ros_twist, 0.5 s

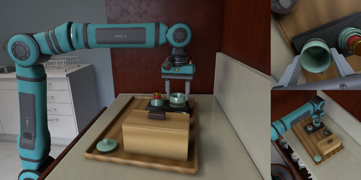R 704 111 72, 0 0 -100, -99 15 0, 59. Camera 736 -555 311, -27 91 -30, 96 27 -6

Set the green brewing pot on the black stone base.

twist: {linear: {x: 0.000, y: 0.001, z: -0.006}, angular: {x: 0.00, y: 0.00, z: 0.00}}
gripper: {position: 0.070}
